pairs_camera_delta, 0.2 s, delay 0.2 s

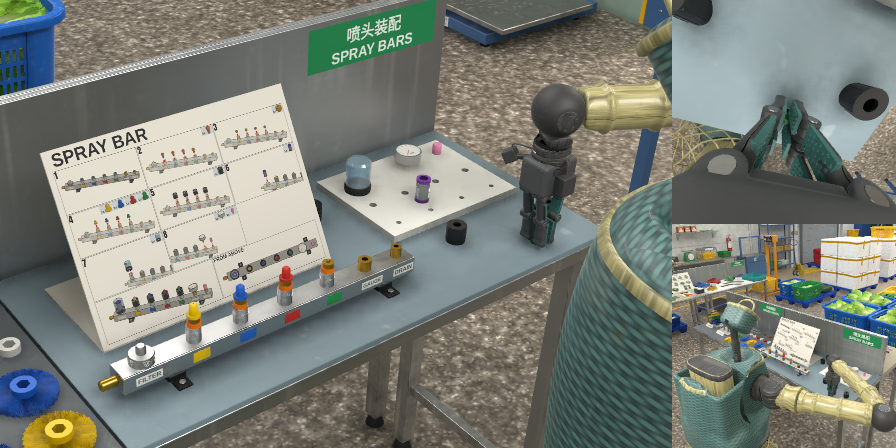R 347 12 1925, -5 84 54, 78 -31 54, 7. Base. Camera 1050, 4 -84 -54

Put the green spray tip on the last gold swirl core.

position x=+0 y=-5 z=-3 grip=-3 | base forward=+0 left=+0 turn_left=+0.0
